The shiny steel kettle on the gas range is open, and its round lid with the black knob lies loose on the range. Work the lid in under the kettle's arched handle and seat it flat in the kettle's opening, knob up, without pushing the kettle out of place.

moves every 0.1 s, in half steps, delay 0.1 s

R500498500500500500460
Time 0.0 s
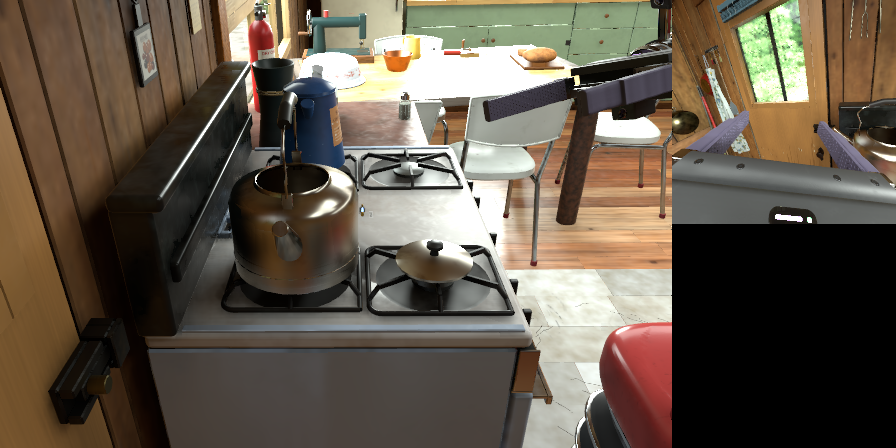C529 R550545398412506452457532584128

R500506508502500498460
R500518522504502494460
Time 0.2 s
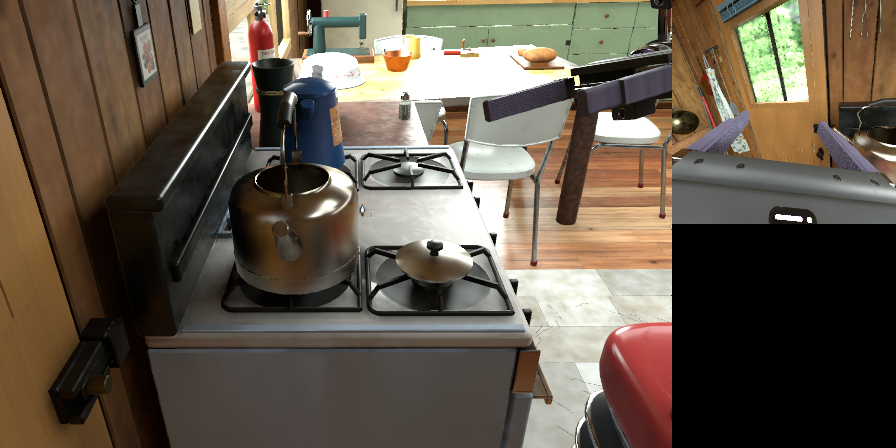C529 R550545399412507452457532584128

R500538542506504488500
R500556562512506480460
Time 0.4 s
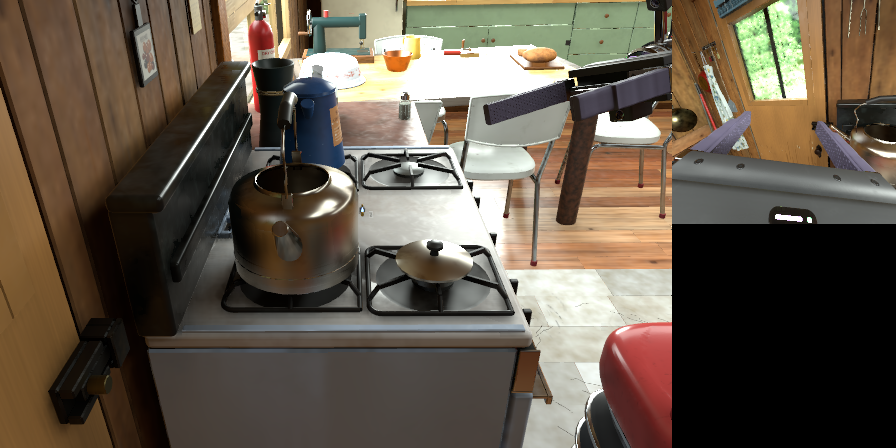C529 R550549403412511454459531586112

R500568574516508474460
R500570576518510470460
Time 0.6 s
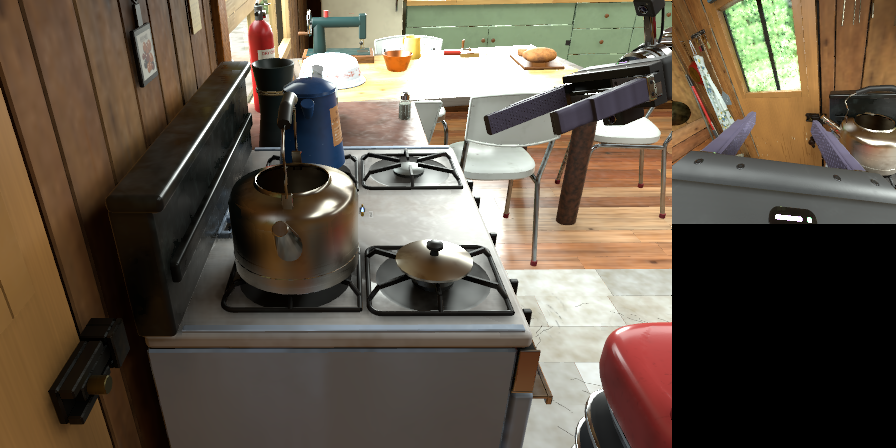C529 R550556410412521457464530588094

R500568570518512468468
R498564566520512468500
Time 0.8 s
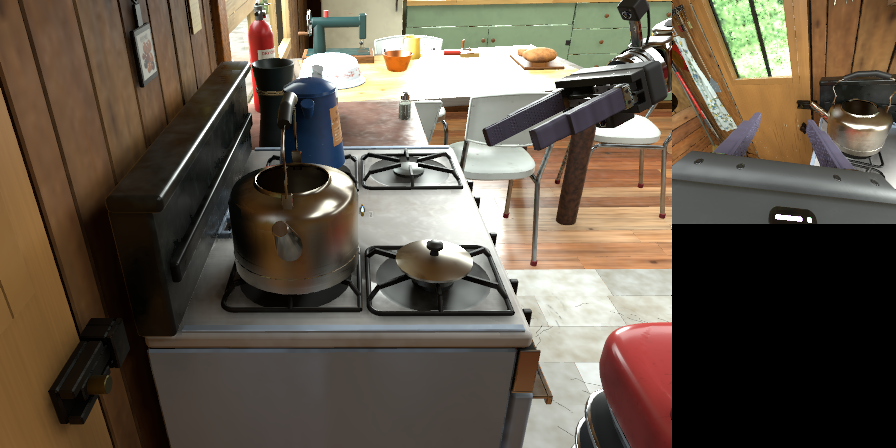C529 R550563417414533462470528591076

R498560562520510468500
R498560560520510468500
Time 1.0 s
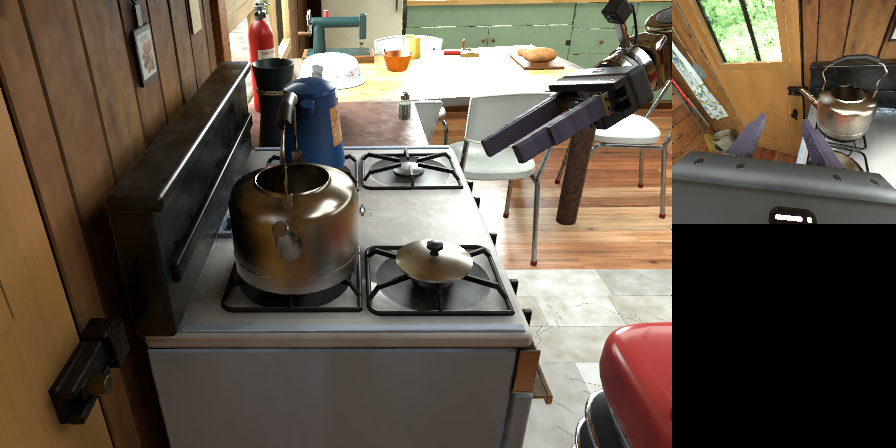C529 R550569423417544467476525594062

R498560558520510466500
R496560558520512468500
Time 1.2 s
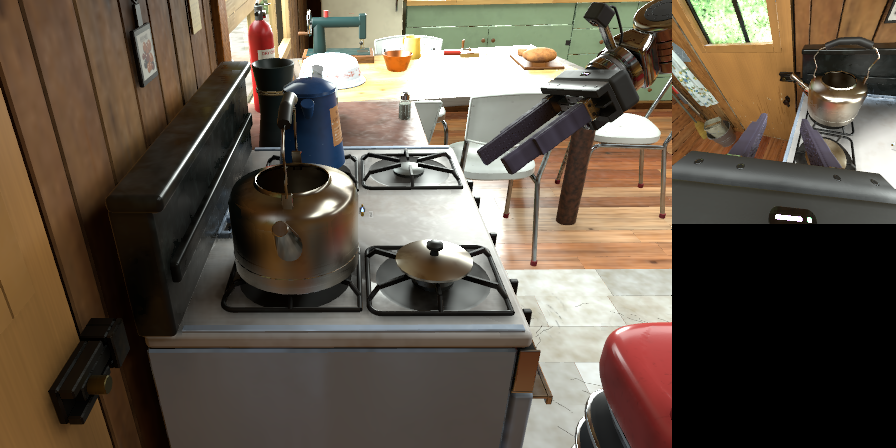C529 R550576429421555473482521596062

R496562558520512468500
R496566558518512468500
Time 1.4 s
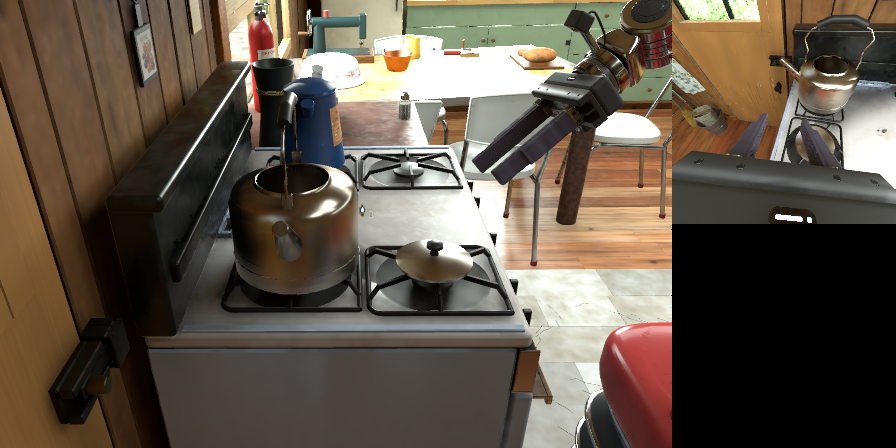C529 R549582435427565480488516598062

R492570562518510468500
R490578562520510468500
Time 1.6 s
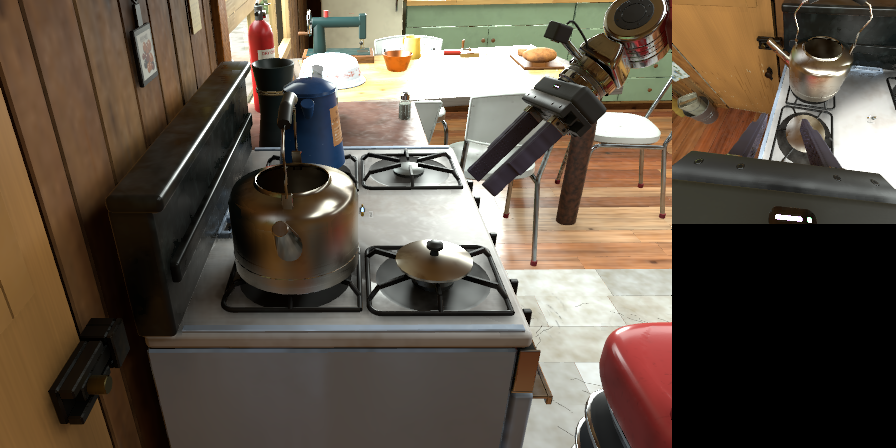C529 R549589441434574487493511599062

R484582558520510470500
R478586552516510474500
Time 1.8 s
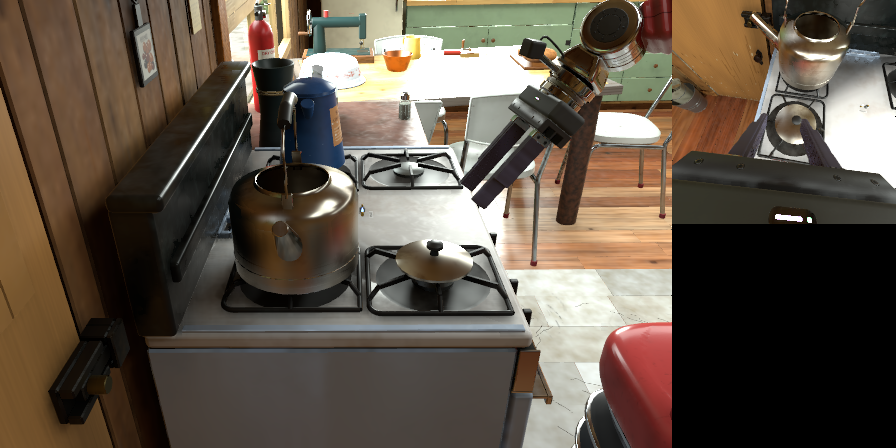C529 R547597447442581494497505600062

R478576540512506482500
R480556522
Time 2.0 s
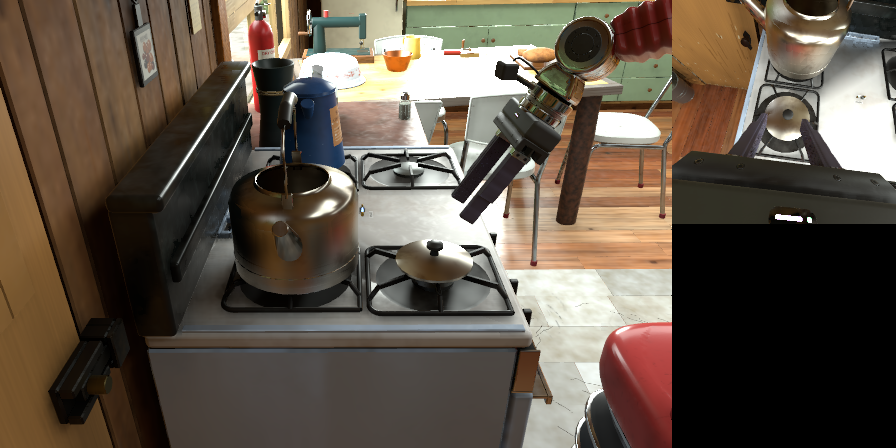C529 R545606452448586499499501600062

R486530508
hold
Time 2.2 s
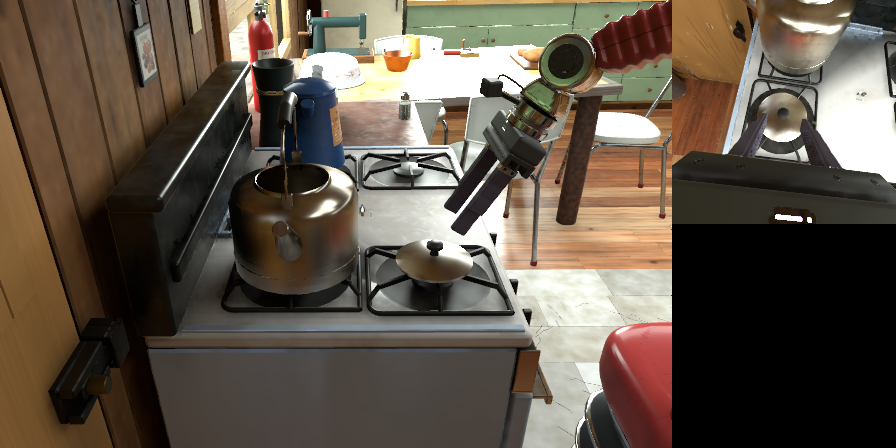C529 R543610453449586500499500600062

hold
hold
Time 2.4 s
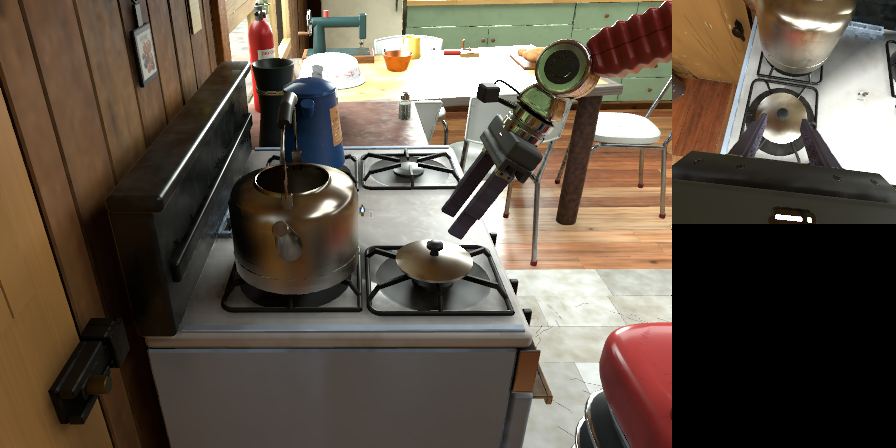C529 R543610453449586500500500600062

R500498500
hold
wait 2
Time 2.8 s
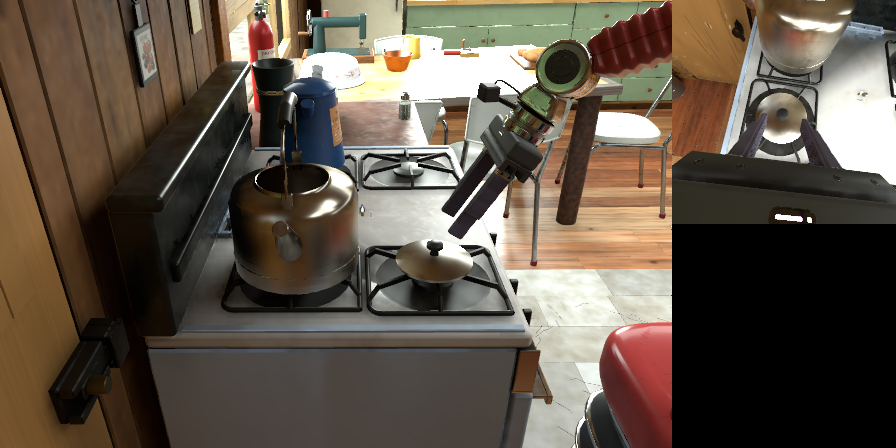C529 R543610453449586500500500600062

hold
hold
R500496500
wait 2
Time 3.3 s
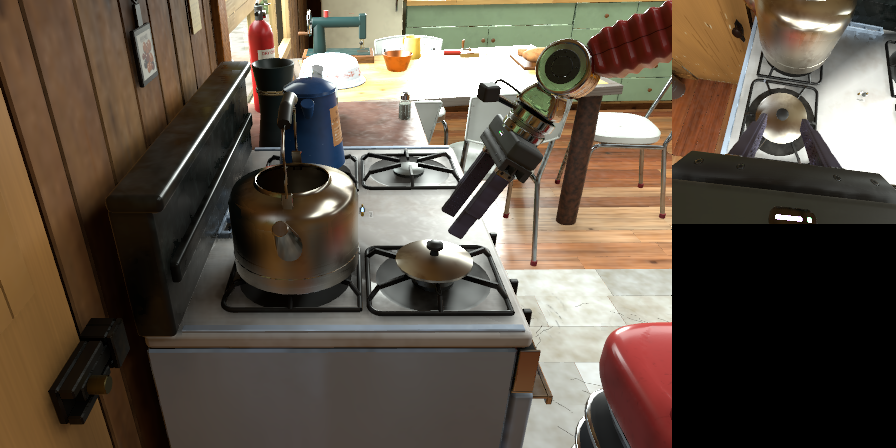C529 R543610453449586500500500600062

hold
R496506498
R492516496
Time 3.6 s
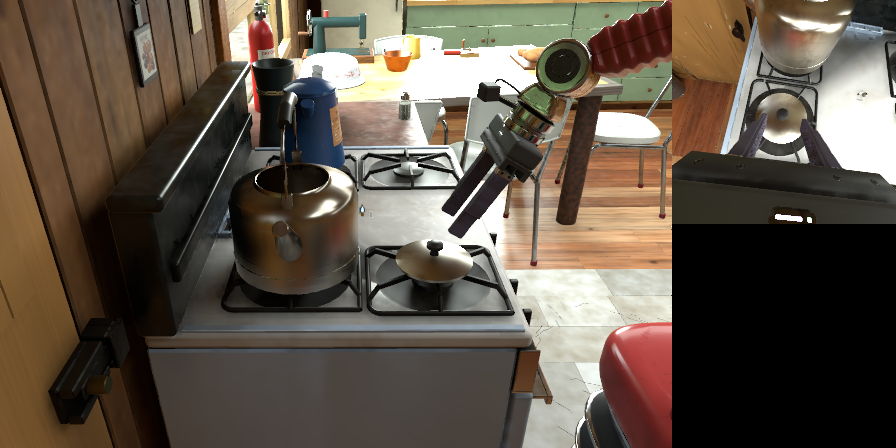C529 R543610453449586500500500600062

R486530496
R480536496
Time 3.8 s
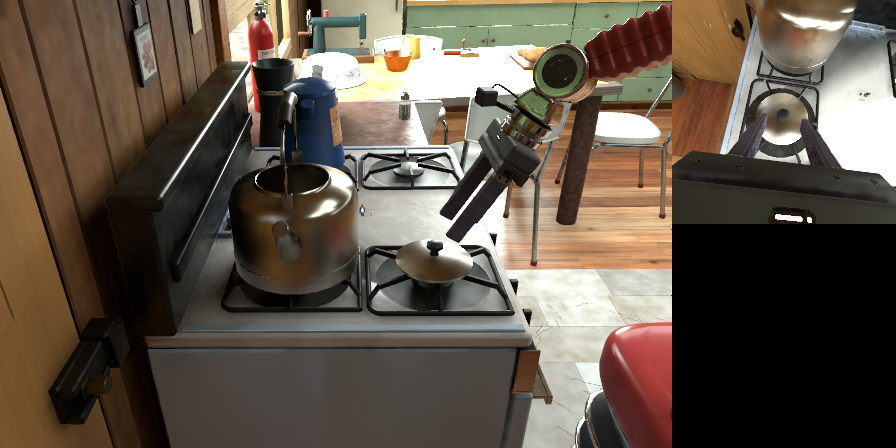C529 R541613453449586500500500600062

R480538496
R482532498500500500460
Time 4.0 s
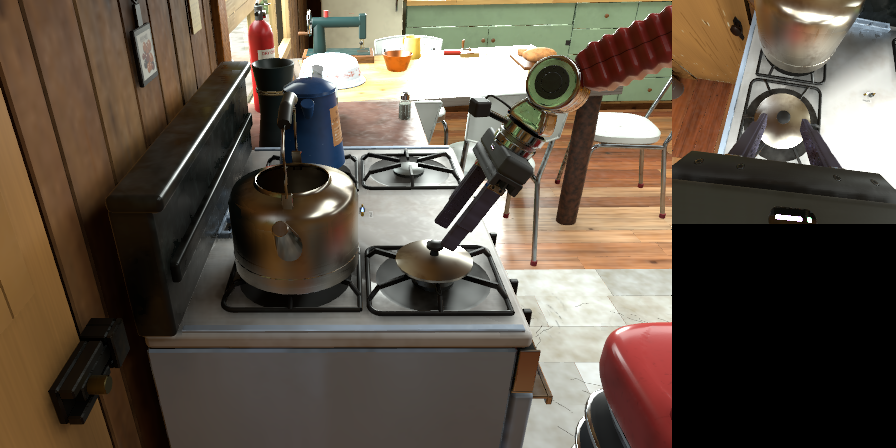C529 R539617452449586500500500600062

R486524500500500500460
R488518500500500500460
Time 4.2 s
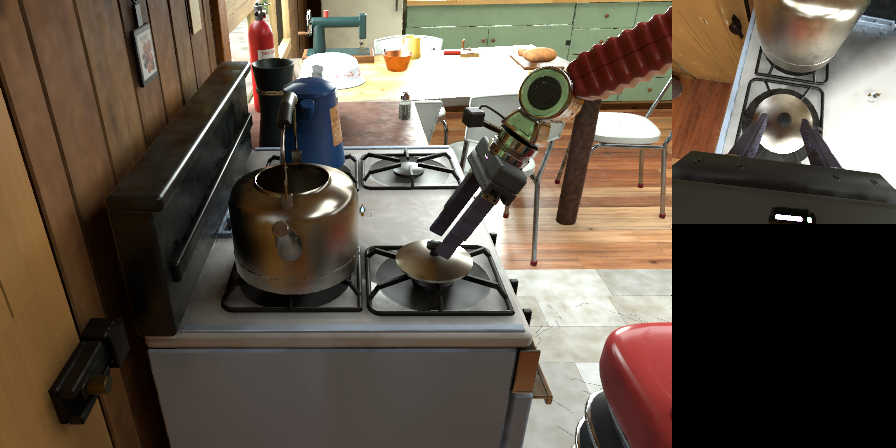C529 R538620452449586500500500600062

hold
R498502500500500500460
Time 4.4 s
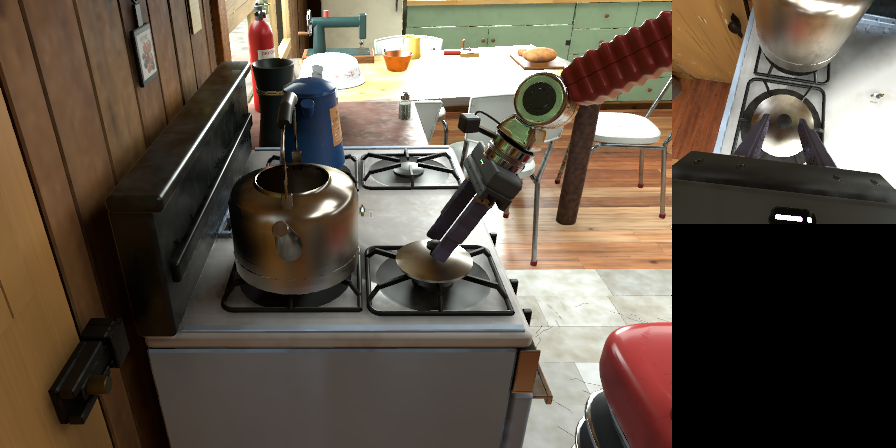C529 R537622452449586500500500600045

R500498500500500500460
R500498500500500500465
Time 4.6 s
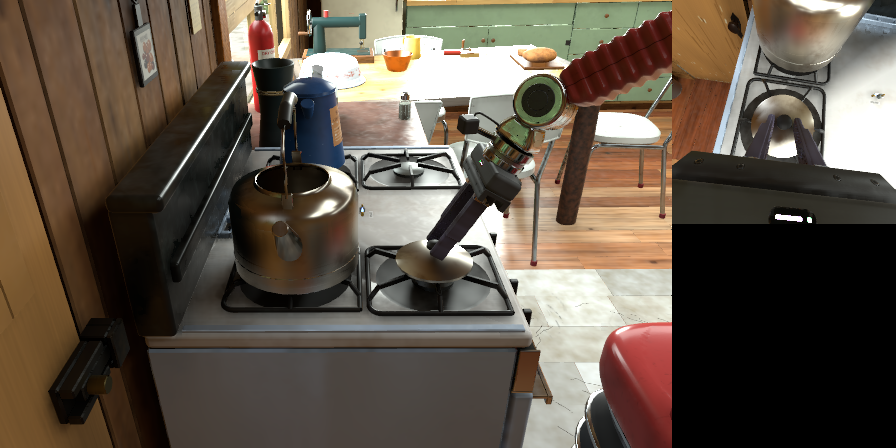C529 R537622452449586500500500600028

hold
hold
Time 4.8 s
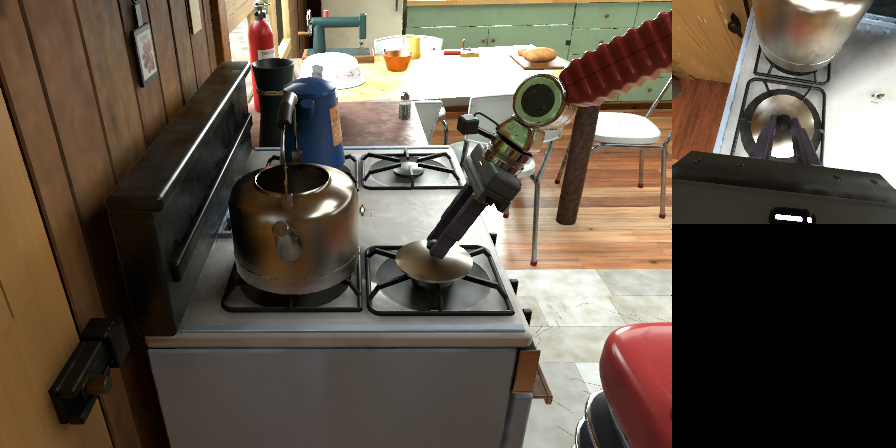C529 R537622452449586500500500600027

hold
R500482500
R500462500
R496432500
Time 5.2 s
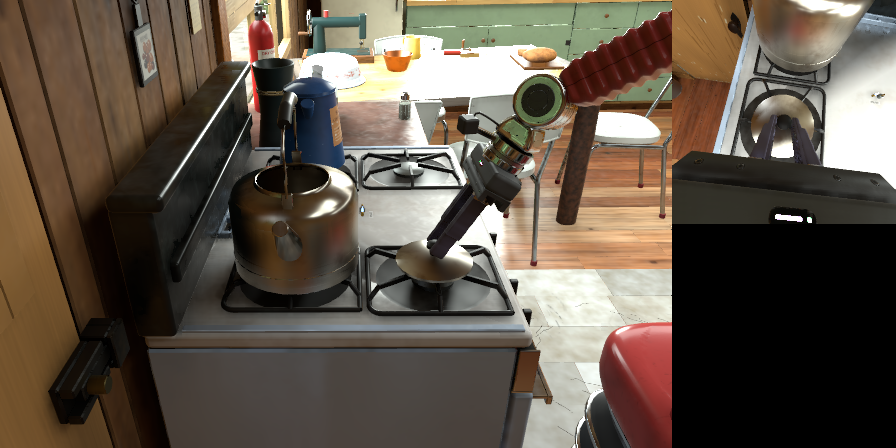C529 R537620452449586500500500600027

R492412500
R484398500
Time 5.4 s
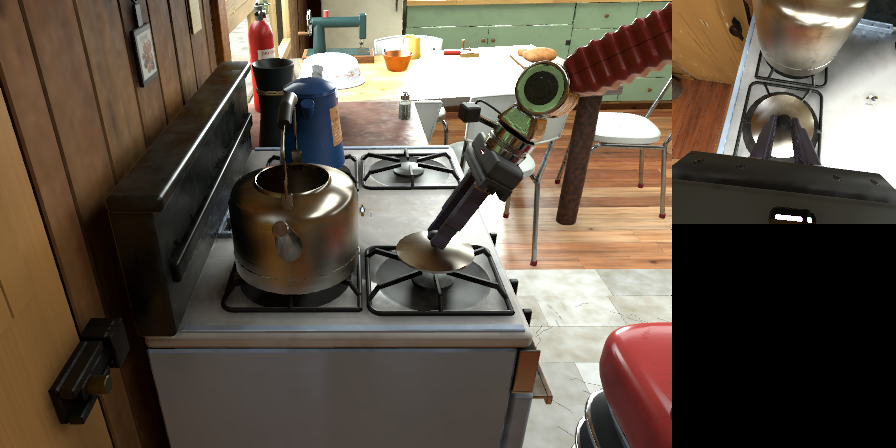C529 R536613452449586500500500600027

R476396502
R466398504
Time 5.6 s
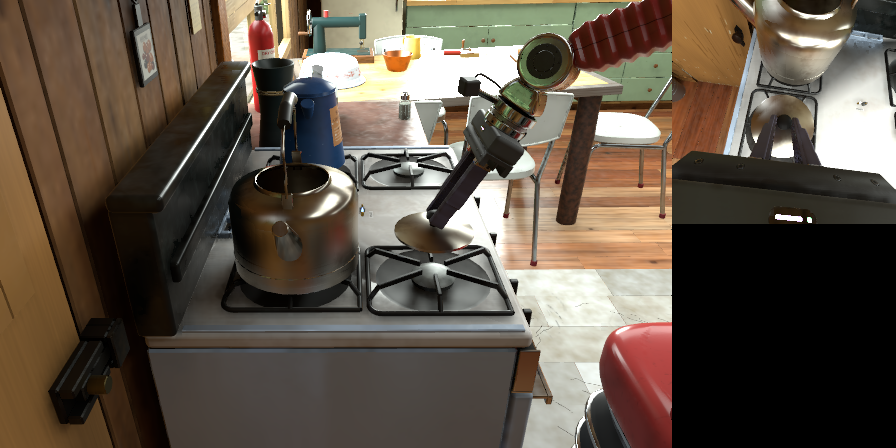C529 R535603452449586500500500600027

R456402504
R442412504
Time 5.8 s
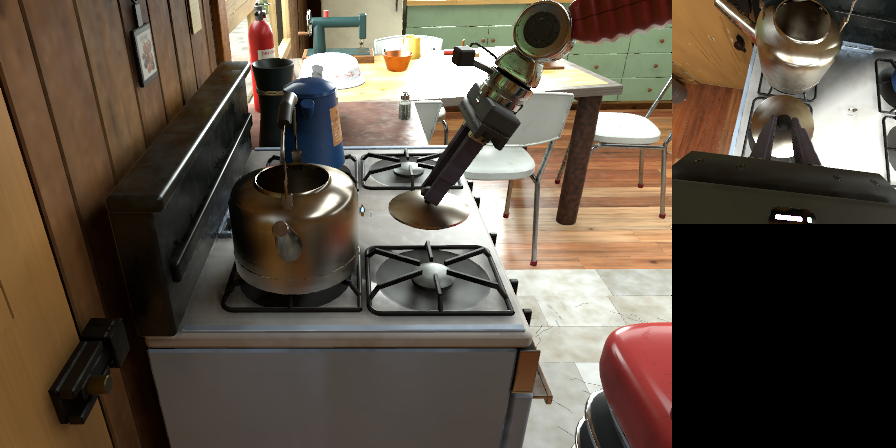C529 R531592453449586500500500600027

R430422506
R418438508
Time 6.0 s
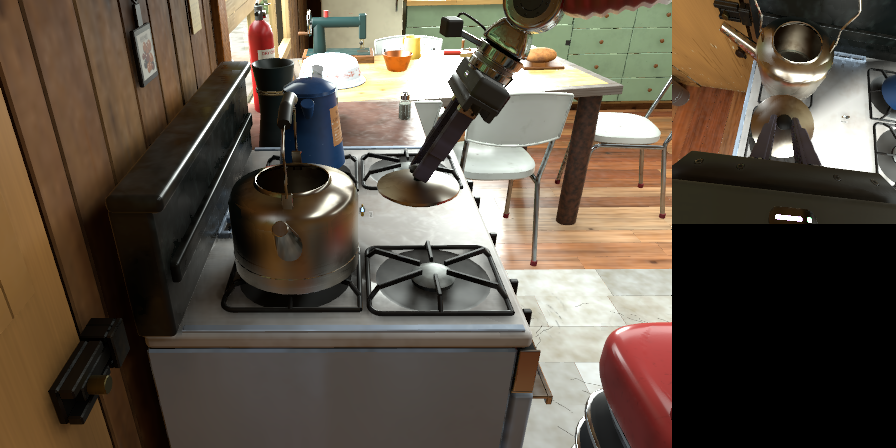C529 R525584453449586500500500600027

R414456508
R428476506
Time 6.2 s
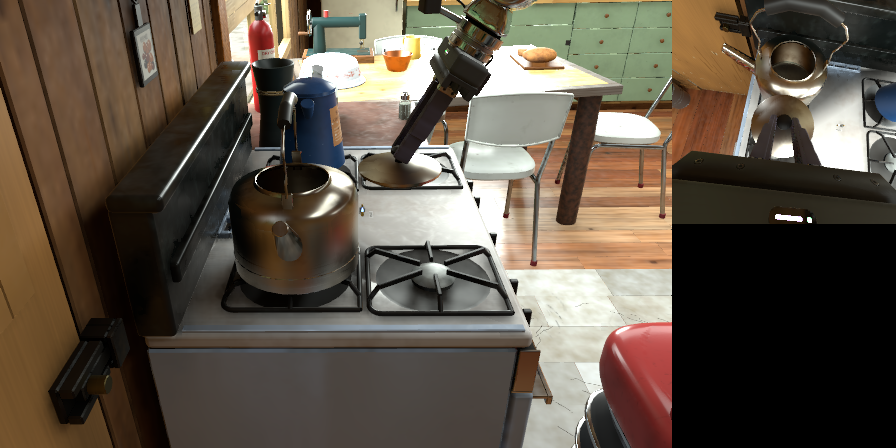C529 R517578454450586500500500600027

R450488504
R474494502
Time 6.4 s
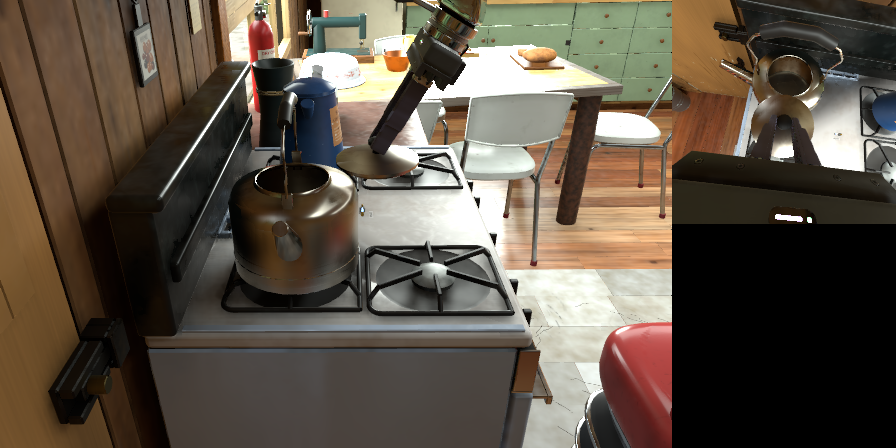C529 R510576454450586500500500600027

hold
R498496500
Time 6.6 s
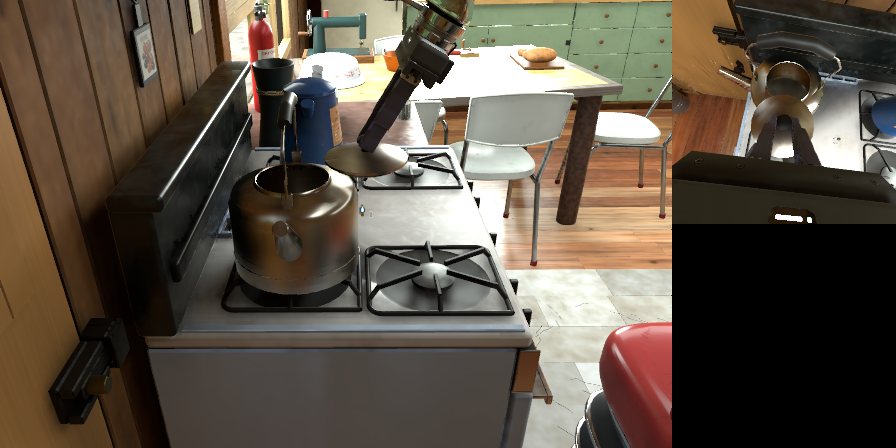C529 R508576455449586500500500600027

hold
hold
hold
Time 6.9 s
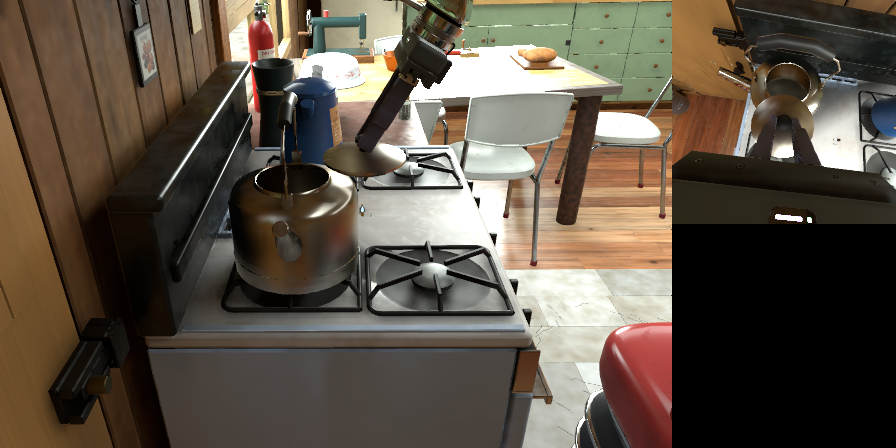C529 R508576455449586500500500600027

R486500500500502498500
R470504500500502496500
R450510500500500492500
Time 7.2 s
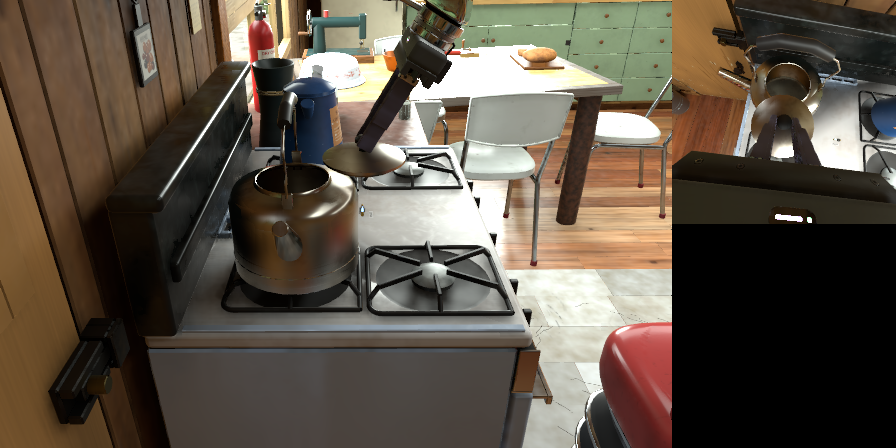C529 R506576455450586500500500600027

R436508500500500492500
R424512502500500490500
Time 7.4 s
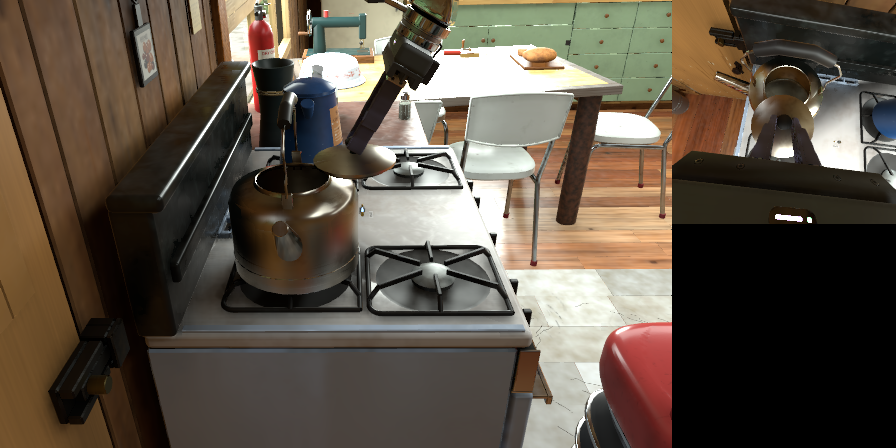C529 R501578455452588500500500600027

R422510500500500492500
R426512500500500494500
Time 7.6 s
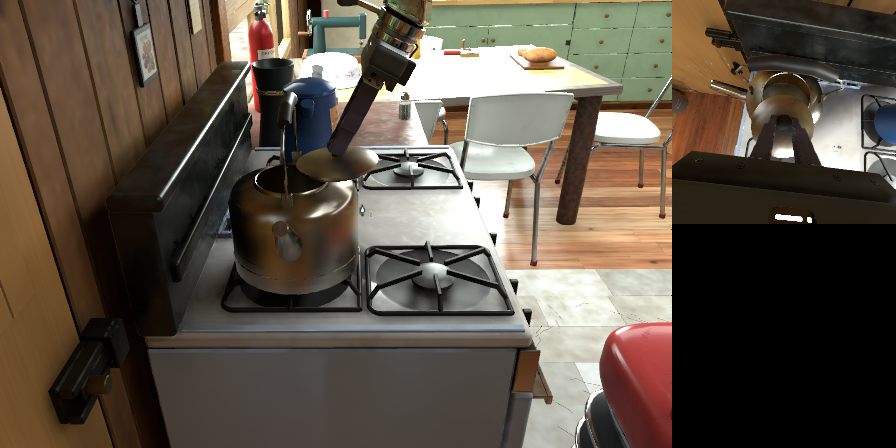C529 R493579455456590500500500600027

R436510500
R452510500
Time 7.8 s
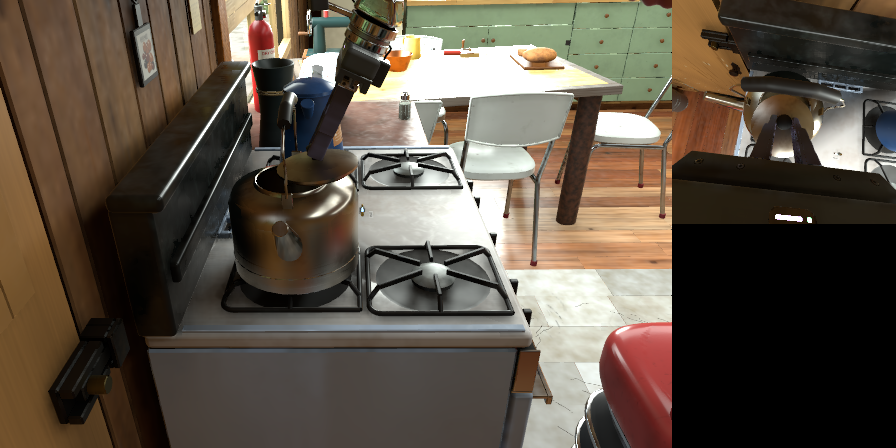C529 R486580455458591500500500600027

R466506500
R478504500
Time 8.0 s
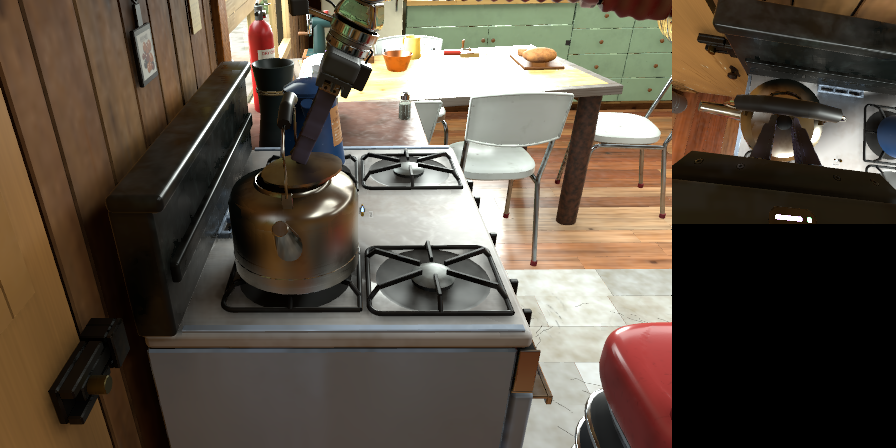C529 R481581455458591500500500600027

R486504500500500504500
R494506498500500508500
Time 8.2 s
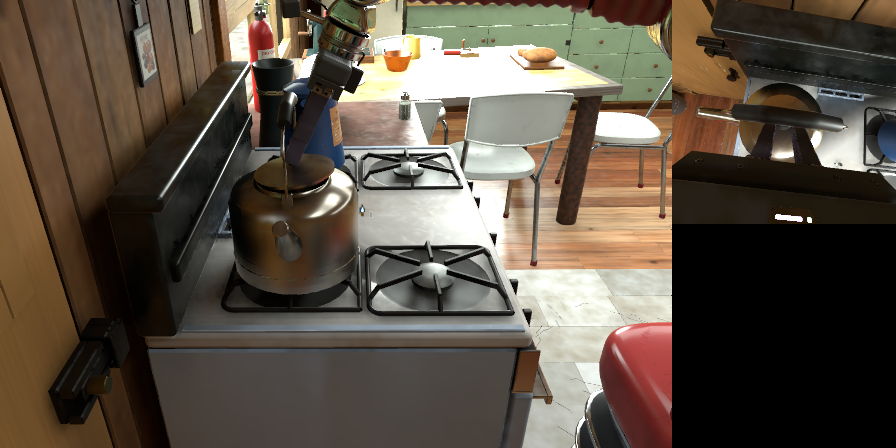C529 R479582455457590500500500600027

R502506498500500512500
R504510500500500512500
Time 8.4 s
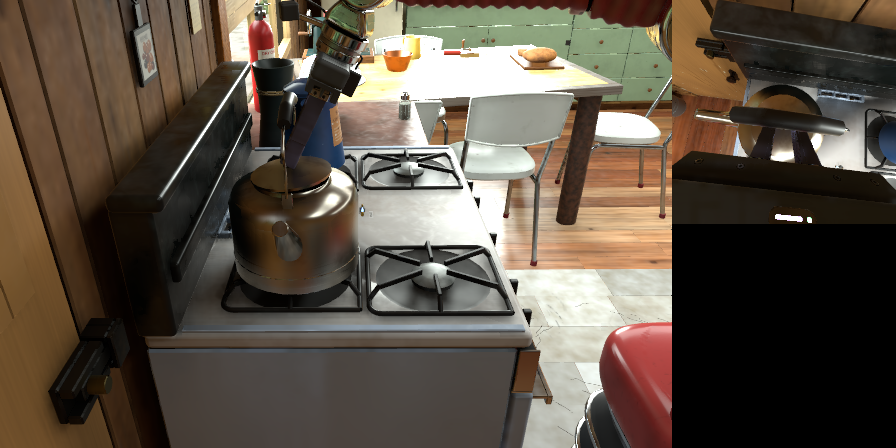C529 R479583455454589500500500600027

R504510500500500510500
R504508500500500506500
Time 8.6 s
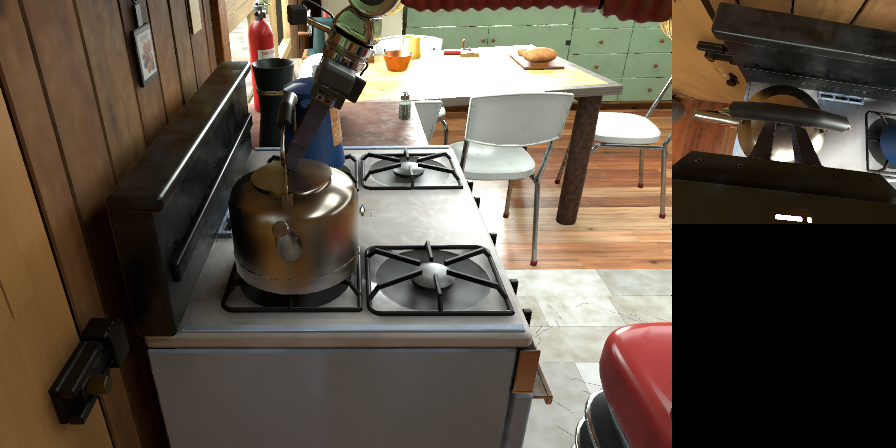C529 R479584455451587500500500600027

hold
hold
